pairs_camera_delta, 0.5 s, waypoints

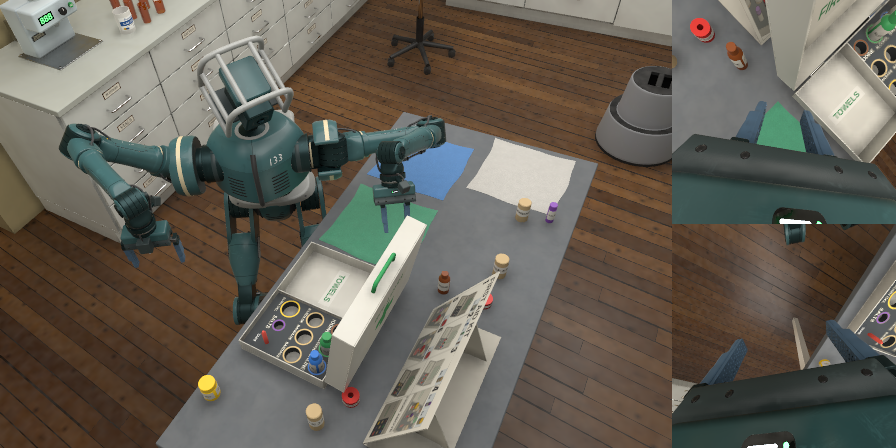R -460 92 1470, 8 67 74, 99 -11 0, 110. L 168 8 1566, 11 95 30, -99 11 1, 48. Base. Camera 1343, -8 -67 -74

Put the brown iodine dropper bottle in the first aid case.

R: position x=+0 y=+0 z=+0 rotation rx=+0.0 ry=-0.1 rz=+0.0 | L: position x=+103 y=+32 z=-13 rotation rx=+1.0 ry=+7.4 rz=+8.3 | base forward=+0 left=+0 turn_left=+0.0
